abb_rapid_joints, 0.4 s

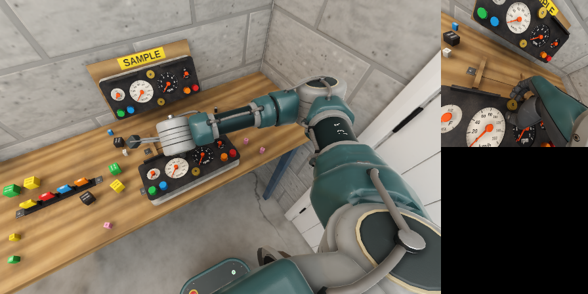R joints 72 40 -91 121 35 -93 99, 492 -77 65, 0 -1 -100, 95 -31 0, 31, tips 15 24 124, 24 70 125, 6 69 126, -10 41 61, -21 39 56. Torso joints 725. Base. Camera 119 -34 586, 51 -24 -82, -43 -90 0
MoveAbsJ [71.6,39.9,-91.2,120.7,34.5,-93.0,99.5], vmax, fine, tool0;
g_MoveTo 30.7;
Set_thumb [15.0,23.9,124.3];
Set_index [23.7,69.8,125.3];
Set_middle [6.0,69.4,125.7];
Set_ring [-9.9,41.1,60.7];
Set_little [-21.3,39.0,55.8];
Set_torso [725.4];
Set_base [0.0,0.0,0.0];

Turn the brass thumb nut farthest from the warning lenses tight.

MoveAbsJ [71.7,39.9,-91.2,120.6,34.6,-93.1,99.4], vmax, fine, tool0;
g_MoveTo 20.1;
Set_thumb [15.1,30.4,124.6];
Set_index [23.9,63.0,125.7];
Set_middle [6.0,62.9,125.7];
Set_ring [-9.9,39.9,65.7];
Set_little [-21.3,38.7,59.8];
Set_base [0.0,0.1,0.0];
